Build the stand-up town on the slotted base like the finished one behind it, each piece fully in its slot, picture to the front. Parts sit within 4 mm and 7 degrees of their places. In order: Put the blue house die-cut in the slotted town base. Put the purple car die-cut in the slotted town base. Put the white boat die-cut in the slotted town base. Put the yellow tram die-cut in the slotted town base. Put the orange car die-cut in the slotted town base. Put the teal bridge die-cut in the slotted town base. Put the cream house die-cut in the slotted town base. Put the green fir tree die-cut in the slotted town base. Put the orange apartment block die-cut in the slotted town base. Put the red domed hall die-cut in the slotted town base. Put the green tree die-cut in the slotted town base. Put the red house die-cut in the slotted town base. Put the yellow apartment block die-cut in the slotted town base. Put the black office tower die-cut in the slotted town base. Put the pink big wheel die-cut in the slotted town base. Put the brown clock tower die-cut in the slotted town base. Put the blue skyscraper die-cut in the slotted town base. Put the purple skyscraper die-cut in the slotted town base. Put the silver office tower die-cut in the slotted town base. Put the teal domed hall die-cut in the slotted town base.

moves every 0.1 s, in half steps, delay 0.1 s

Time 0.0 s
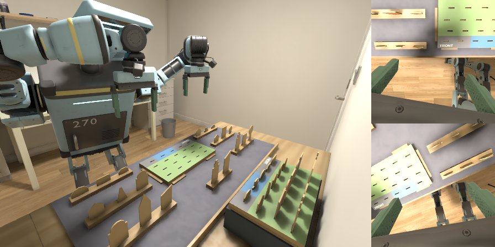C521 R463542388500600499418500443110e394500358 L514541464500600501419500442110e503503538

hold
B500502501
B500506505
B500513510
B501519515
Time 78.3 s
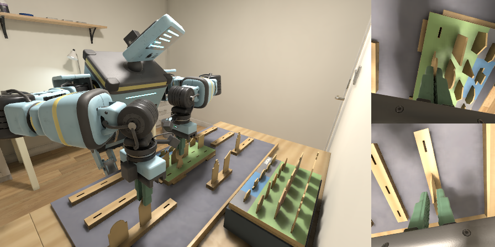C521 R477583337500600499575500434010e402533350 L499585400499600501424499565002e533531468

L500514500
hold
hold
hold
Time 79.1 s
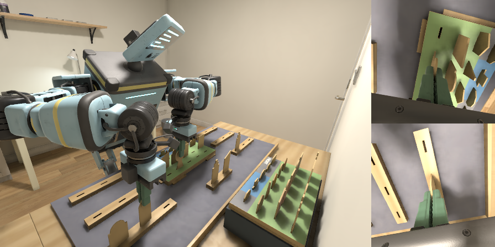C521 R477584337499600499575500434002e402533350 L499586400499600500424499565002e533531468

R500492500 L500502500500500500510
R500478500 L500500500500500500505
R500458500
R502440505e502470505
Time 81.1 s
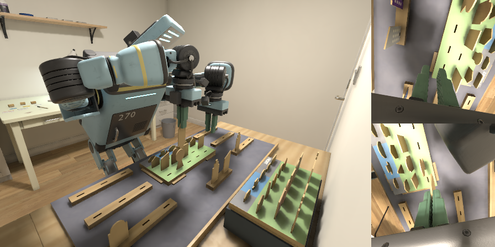C521 R502553394500600499575500434002e433514365 L533568420499600500424499565014e549524495

R528512568e541492532 L590504554
R525526560e535504525 L588504553
R519548544e528516516 L588508553
R513564531e521526506 L585510550
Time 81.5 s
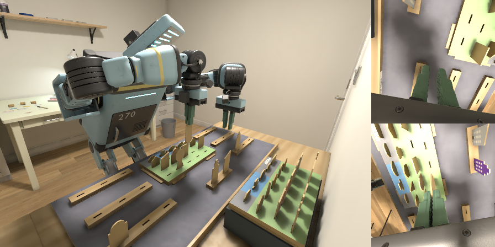C521 R507559407499600499575500434002e441514371 L553569432499600500424499565014e554526508

R506572517 L571516542
R503568508 L554520533
R500556500 L529522518
R500544500 L512518507
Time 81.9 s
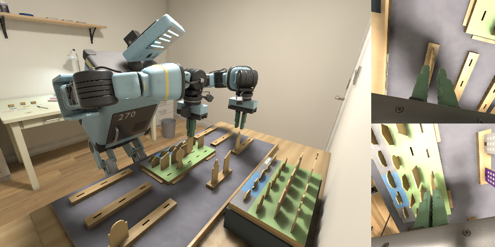C521 R508574410499600499575500434002e443522370 L565573439499600500424499565014e556529515

R500530500 L502510501
R500518500 L500504500
R500508500
hold
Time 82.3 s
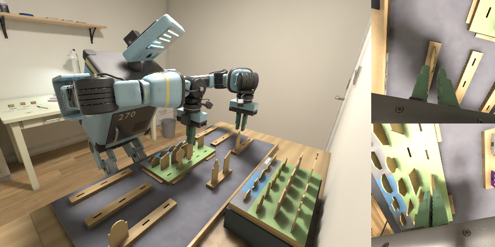C521 R508578409500600499575500434002e443524370 L565575439499600500424499565014e556530515

hold
R500502500 L500510500
R500506500 L500522500
R500510500 L500534500
R500510500 L500536500e502512501
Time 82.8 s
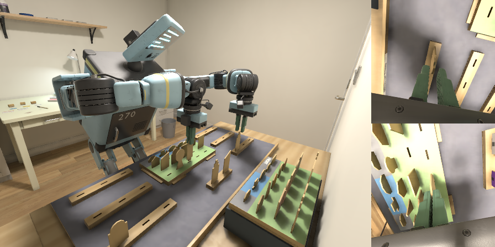C521 R508579409500600499575500434002e443525369 L565578439499600500424499565014e556532515

R498512499 L500532500e501508503
R498514499 L500520500500500500486e500504504
R500514500 L500510500
R500512500 L500502500
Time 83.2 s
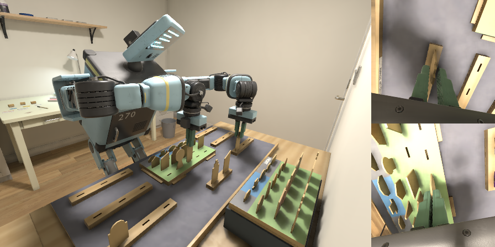C521 R508582409500600499575500434002e443526369 L565584439499600500424499565004e556533515

hold
hold
hold
hold
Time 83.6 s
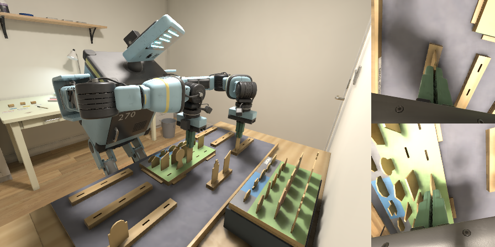C521 R508583409500600499575500434002e443527369 L565584439499600500424499565002e556533515

R500502500500500500510 L500492500
R500500500500500500505 L500482500
L500468500
R500498500 L496460498
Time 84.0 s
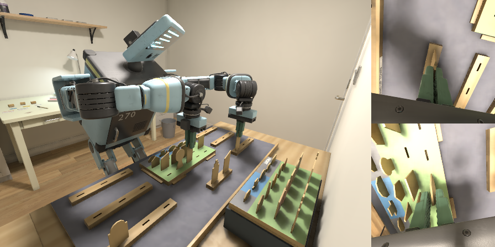C521 R508583409500600499575500434006e443527369 L565581439499600500424499565002e556532515

R500492500e499490502 L484462496
R501484498e500482504 L470470494
R500478500e500482504 L450480490
R500474500e499490502 L434488488
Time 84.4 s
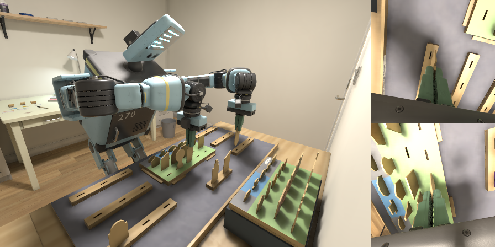C521 R508581409500600499575500434004e443524369 L561574439499600500424499565002e556529514

R500466500e500484504 L425494487
R501464498 L422502485
R504462495 L422504485
R510466487500500500510 L424506486e495492481
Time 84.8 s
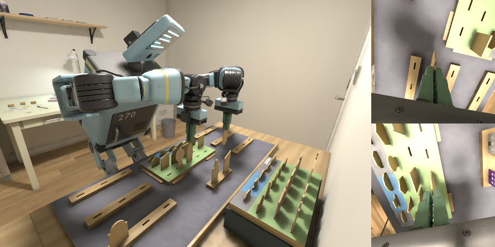C521 R508573409500600499575500434004e443521370 L544573436500600500424500565002e555528510

R525480465 L432508487
R542492446 L442510489
R552500431 L455518493
R555504423 L468518493
